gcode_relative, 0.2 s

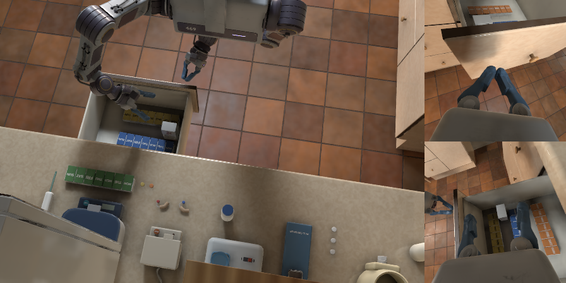R 322 -197 269, 0 76 -64, 100 0 1, 72. L 134 -110 155, 73 -36 -58, -47 -88 -4, 0. Base. Camera 857 136 1602, -32 -7 -95, -17 98 -1

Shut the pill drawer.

T2 G91 G1 X0.0 Y0.0 Z0.0 A0.0 B0.0 C0.0 S0.3
